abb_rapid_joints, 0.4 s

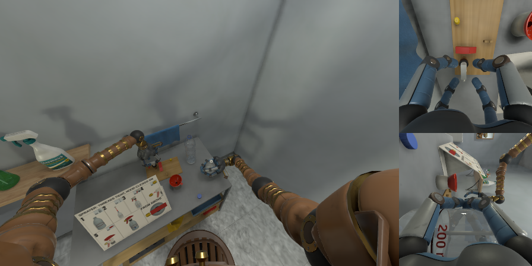R joints 34 30 -54 33 113 -99 -80, 579 -95 133, -16 99 1, 69 11 71, 4, tips 0 -18 174, 5 -4 173, -4 6 173, -20 2 171. L joints 50 59 -99 82 62 -75 97, 704 270 145, 2 -7 -100, -50 -86 5, 55, tips 0 37 179, 37 0 179, 0 -38 179, -38 0 179. Torso joints 574. Base. Camera 118 -10 1038, 67 -10 -74, -14 -99 0
T_ROB_R: MoveAbsJ [33.6,29.7,-53.6,33.4,113.3,-99.1,-80.3], vmax, fine, tool0;
T_ROB_R: g_MoveTo 4.1;
T_ROB_R: Set_thumb [0.0,-18.0,173.7];
T_ROB_R: Set_index [5.3,-4.2,173.2];
T_ROB_R: Set_middle [-4.5,5.7,173.4];
T_ROB_R: Set_ring [-20.1,1.5,171.3];
T_ROB_L: MoveAbsJ [50.3,58.8,-99.1,82.2,62.1,-74.5,97.1], vmax, fine, tool0;
T_ROB_L: g_MoveTo 55.2;
T_ROB_L: Set_thumb [0.0,37.1,179.0];
T_ROB_L: Set_index [37.3,-0.2,179.1];
T_ROB_L: Set_middle [-0.1,-37.6,178.7];
T_ROB_L: Set_ring [-37.7,0.1,178.9];
Set_torso [574.2];
Set_base [0.0,0.0,0.0];

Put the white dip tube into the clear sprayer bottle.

T_ROB_R: MoveAbsJ [34.0,29.6,-53.7,34.1,113.0,-98.9,-79.9], vmax, fine, tool0;
T_ROB_R: g_MoveTo 0.0;
T_ROB_R: Set_thumb [0.0,-7.8,168.4];
T_ROB_R: Set_index [-12.7,-0.2,161.1];
T_ROB_R: Set_middle [0.4,-13.1,160.4];
T_ROB_R: Set_ring [-8.9,0.2,166.5];
T_ROB_L: MoveAbsJ [49.7,59.6,-99.6,80.2,61.9,-74.7,96.3], vmax, fine, tool0;
T_ROB_L: Set_thumb [0.0,37.2,179.3];
T_ROB_L: Set_index [37.6,-0.2,179.2];
T_ROB_L: Set_middle [-0.5,-37.5,178.9];
T_ROB_L: Set_ring [-37.8,-0.2,179.2];
Set_base [0.1,0.0,0.0];
